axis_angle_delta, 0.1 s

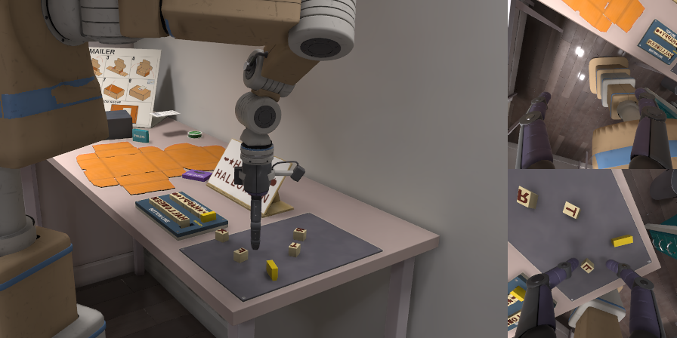R 235 -407 58, 0 0 -100, -91 -42 0, 42, tips 0 -29 146, 0 29 147. L 282 202 369, 0 0 -100, 0 -100 0, 126, tips 0 75 146, 0 -74 147. Base. Camera -636 -821 515, 85 41 -32, 44 -90 1

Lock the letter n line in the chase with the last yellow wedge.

right position: -2.9 -4.2 -0.9; rotation: -0.04 0.02 1.00 14.0; gripper: 4.1; index: 0.0 0.0 0.0
left position: 0.0 0.0 0.0; rotation: -0.01 -1.00 0.10 0.1
base: 0.0 0.0 0.0
